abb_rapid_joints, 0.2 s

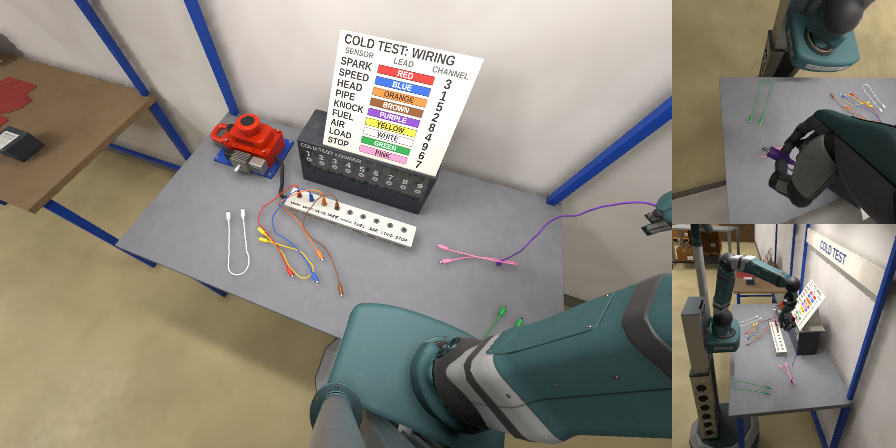R joints 33 5 99 79 -164, 413 -258 443, 37 -44 -82, -54 62 -57, 1, tips 18 35 106, 19 57 107, 7 45 62. Torso joints 747. Base. Head 21 61. Camera 1 196 840, 45 17 -88, 35 -94 0
MoveAbsJ [33.0,4.6,98.9,78.8,-163.8], vmax, fine, tool0;
g_MoveTo 1.0;
Set_thumb [17.9,34.9,105.9];
Set_index [19.1,57.0,107.4];
Set_middle [6.8,44.8,62.3];
Set_torso [746.7];
Set_base [0.0,0.0,0.0];
Set_head [20.7,61.4];

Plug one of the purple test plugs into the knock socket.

MoveAbsJ [33.5,2.0,96.1,83.4,-164.3], vmax, fine, tool0;
g_MoveTo 0.0;
Set_thumb [19.7,51.5,96.7];
Set_index [21.5,41.9,98.3];
Set_middle [6.8,44.9,62.3];
